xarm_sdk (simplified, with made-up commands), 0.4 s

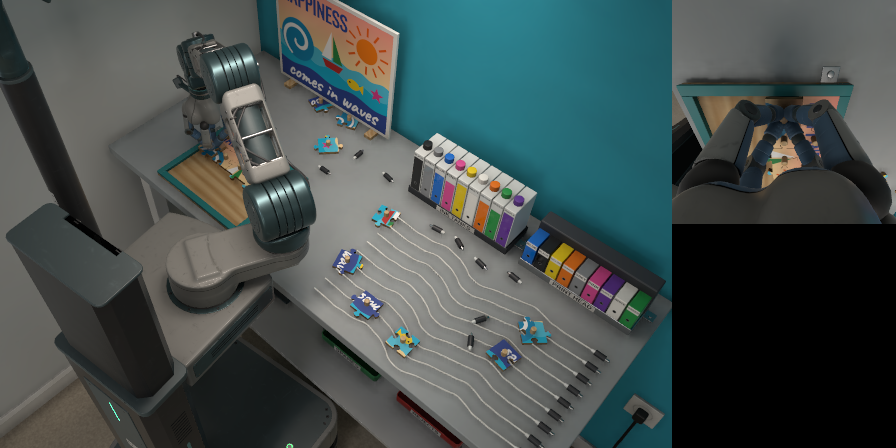R 409 324 42, 0 0 -100, 62 -78 0, 6, tips 0 -13 157, 13 0 157, 0 13 157, -13 0 157. Base. Camera -429 -682 1270, 51 37 -77, 60 -80 1
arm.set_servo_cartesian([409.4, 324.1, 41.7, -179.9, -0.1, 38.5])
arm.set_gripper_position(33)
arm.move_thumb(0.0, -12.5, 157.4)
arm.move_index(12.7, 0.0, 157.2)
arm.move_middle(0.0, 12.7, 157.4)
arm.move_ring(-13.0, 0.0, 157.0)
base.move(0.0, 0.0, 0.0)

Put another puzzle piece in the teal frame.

arm.set_servo_cartesian([409.9, 323.4, 32.8, -179.9, -0.1, 39.0])
arm.set_gripper_position(0)
arm.move_thumb(0.0, -2.5, 152.3)
arm.move_index(-1.3, 1.0, 149.9)
arm.move_middle(0.0, -2.6, 148.7)
arm.move_ring(1.0, 1.0, 149.0)
base.move(0.1, 0.0, 0.0)
